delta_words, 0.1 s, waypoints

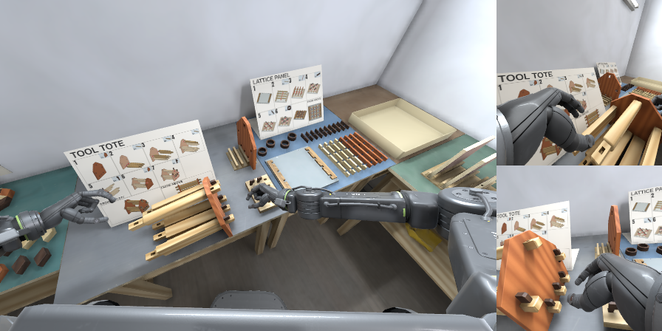R 7 546 286, -73 66 -18, -24 1 97, 9, tips 13 24 105, 13 55 106, 5 36 62, -9 34 55, -18 33 50. L -376 445 212, 74 66 12, 3 15 -99, 39, tips 13 -13 104, 20 -65 106, 5 -65 105, -8 -34 55, -18 -33 50. Base. Camera 670, 0 78 63, 100 0 0

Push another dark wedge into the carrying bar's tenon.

R right 35 down 14 away 26 tipnear 1 ccw 1 tipleft 3 close 1t500499500i500500500m501500499r500500499l499500499 L right 0 tipaway 0 open 1t500500500i500500500m501499500r500500500l500500500 B500500500
